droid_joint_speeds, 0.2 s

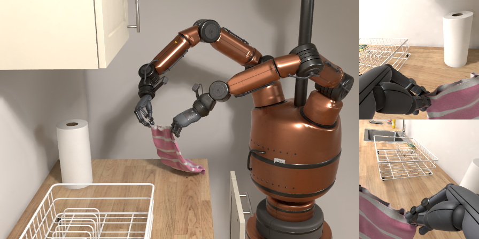R joints 5 44 -20 79 -119 -43 129, 623 -228 1115, -3 61 -79, 100 0 -3, 0, tips 12 40 104, 20 40 105, 3 42 106, -11 38 102. L joints 3 58 33 81 103 -19 -98, 625 -102 1118, -2 -60 -80, -100 0 3, 0, tips 12 -37 105, 18 -45 106, 3 -34 103, -11 -39 102. Torso joints 238. Camera 1668 1024 1694, -65 -68 -33, -72 69 -1

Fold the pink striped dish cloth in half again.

[0.16, 0.47, 0.11, -0.48, 0.20, 0.06, -0.16, 1.00, 0.000, 0.000, 0.000, 0.000, 0.000, 0.000, 0.000, 0.000, 0.000, 0.000, 0.000, 0.000, 0.00, 0.43, -0.07, -0.48, -0.14, 0.17, -0.17, 1.00, 0.000, 0.000, 0.000, 0.000, 0.000, 0.000, 0.000, 0.000, 0.000, 0.000, 0.000, 0.000, 0.000]
